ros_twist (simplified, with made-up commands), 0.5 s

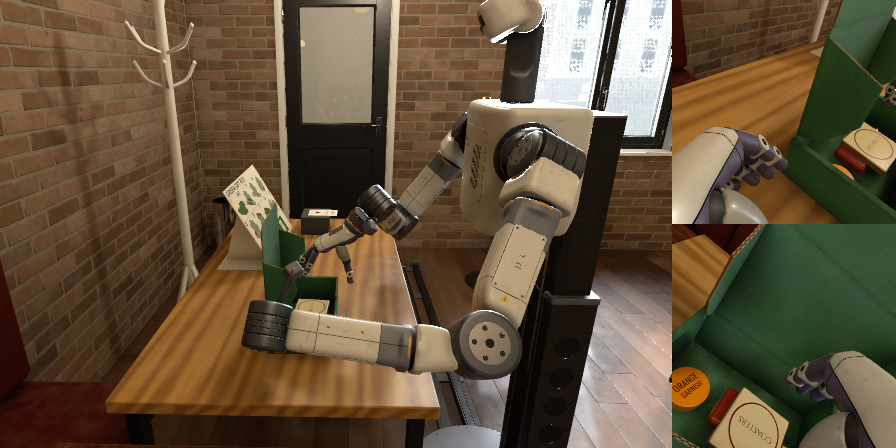R 464 3 931, 8 0 -100, 100 0 8, 96, tips 15 -12 123, 21 105 124, 4 107 125, -13 107 122, -27 103 103. L 532 236 917, -44 -58 -69, -83 55 7, 81, tips 15 1 124, 21 -95 126, 4 -95 125, -13 -96 122, -27 -93 108. Base. Camera 418 993 1413, 2 -94 -33, -100 -2 0

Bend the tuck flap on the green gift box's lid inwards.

right_twist: {linear: {x: 0.013, y: 0.010, z: 0.034}, angular: {x: -0.01, y: -0.05, z: 0.00}}
right_gripper: {position: 0.095}
right_thumb: {thumb_x: 0.000, thumb_y: 0.009, thumb_z: 0.003}
right_index: {index_x: 0.000, index_y: -0.010, index_z: 0.002}
right_middle: {middle_x: 0.000, middle_y: -0.010, middle_z: 0.000}
right_ring: {ring_x: 0.000, ring_y: -0.010, ring_z: 0.000}
right_little: {little_x: 0.001, little_y: -0.010, little_z: 0.005}
left_twist: {linear: {x: 0.051, y: -0.037, z: -0.042}, angular: {x: 0.00, y: 0.00, z: 0.02}}
left_gripper: {position: 0.082}
left_thumb: {thumb_x: 0.000, thumb_y: 0.000, thumb_z: 0.000}
left_index: {index_x: 0.000, index_y: 0.000, index_z: 0.000}
left_middle: {middle_x: 0.000, middle_y: 0.000, middle_z: 0.000}
left_ring: {ring_x: 0.000, ring_y: 0.000, ring_z: 0.000}
left_little: {little_x: 0.000, little_y: 0.000, little_z: 0.000}
cmd_vel: {linear: {x: 0.000, y: 0.000}, angular: {z: 0.000}}
